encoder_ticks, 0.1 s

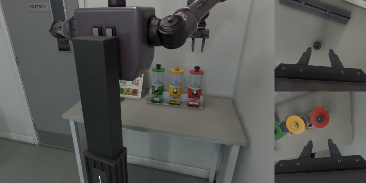R joints 129 30 -131 81 -77 36 132, 561 -249 1262, 0 0 -100, 0 -100 0, 45. L joints 86 68 -121 116 -58 -17 155, 345 301 962, 0 1 -100, 36 -93 -1, 51. Torso joints 913. Base. Camera -650 -433 1491, 82 41 -39, 44 -90 -2
3520,2393,552,2966,1171,2455,3549,45,3022,2826,669,3369,1384,1859,3806,51,913,0,0,2048

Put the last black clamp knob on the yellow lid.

3519,2393,552,2966,1172,2455,3549,45,2960,2834,662,3355,1447,1824,3778,51,913,0,0,2048
